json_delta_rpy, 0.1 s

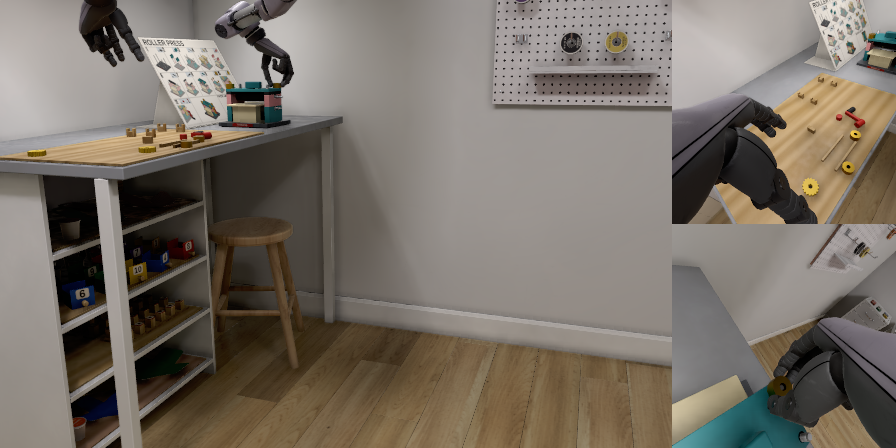R 366 -500 932, 2 -1 -100, -73 -68 -1, 20, tips 15 28 124, 22 63 126, 5 64 125, -12 43 56, -28 40 51. L 160 199 1010, -12 -41 -91, -98 22 3, 96, tips 15 10 124, 26 -104 125, 5 -104 126, -11 -40 66, -27 -38 59. Base. Camera -1015 1070 998, 58 -78 -24, -81 -59 -1

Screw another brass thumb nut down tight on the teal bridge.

{"right": {"position": {"x": -0.3, "y": 0.0, "z": 0.0}, "rotation": {"roll": 0.3, "pitch": 0.3, "yaw": -2.8}, "grip": 0.22}}
